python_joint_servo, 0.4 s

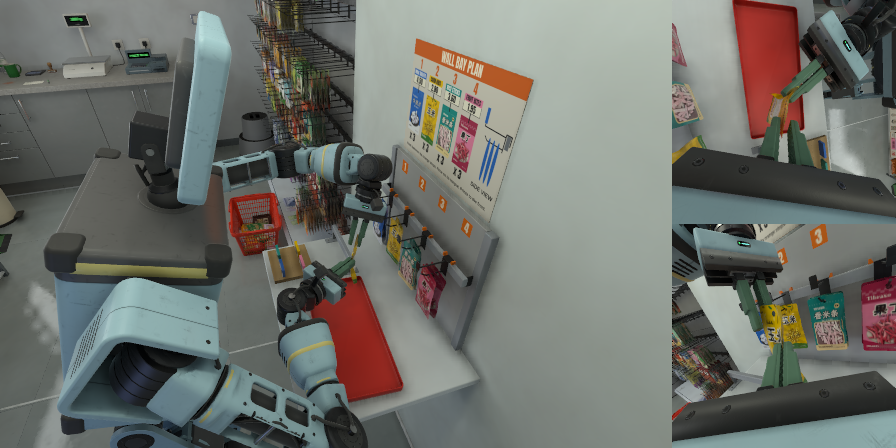R joints 67 24 -88 123 -37 -66 -93, 451 53 1012, 87 50 0, 50 -86 -9, 2. L joints 104 27 -75 84 107 -100 130, 481 96 1049, -31 -22 -92, -90 38 22, 12. Torso joints 462. Base. Camera 207 -622 1674, 24 77 -59, 96 -29 0
right.servo_j([1.177, 0.414, -1.536, 2.152, -0.654, -1.158, -1.622])
right.gripper.move(0.002)
left.servo_j([1.820, 0.465, -1.312, 1.465, 1.869, -1.753, 2.269])
left.gripper.move(0.012)
torso.move(0.462)
base.move(0.000, 0.000, 0.000)

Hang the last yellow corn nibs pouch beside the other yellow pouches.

right.gripper.move(0.000)
left.servo_j([1.821, 0.464, -1.310, 1.462, 1.870, -1.756, 2.268])
left.gripper.move(0.000)
